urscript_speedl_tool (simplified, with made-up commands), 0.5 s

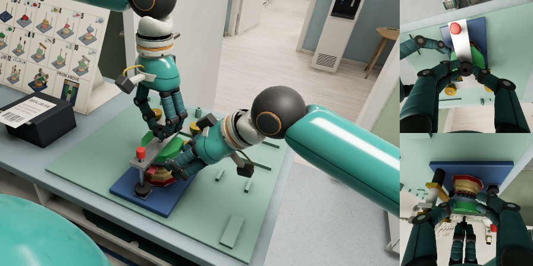R -5 370 416, -55 74 40, -45 14 -88, 35, tips 0 -27 145, 12 26 147, -12 25 147. L -51 323 446, 4 100 -2, -78 5 62, 19, tips 0 18 145, 12 -17 146, -12 -19 146. Base. Camera 467, 5 60 80, 100 -8 0

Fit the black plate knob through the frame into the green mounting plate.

right: speedl(in_tool([0.000, 0.000, 0.000, 0.00, 0.00, 0.00]), a=5)
right: rq_move(184)
right: set_thumb([0.000, 0.000, 0.000])
right: set_index([0.000, 0.000, 0.000])
right: set_middle([0.000, 0.000, 0.000])
left: speedl(in_tool([0.000, 0.001, 0.017, 0.00, 0.02, 0.42]), a=5)
left: rq_move(247)
left: set_thumb([0.000, 0.000, 0.000])
left: set_index([0.000, 0.000, 0.000])
left: set_middle([0.000, 0.000, 0.000])
set_base([0.000, 0.000, 0.000])
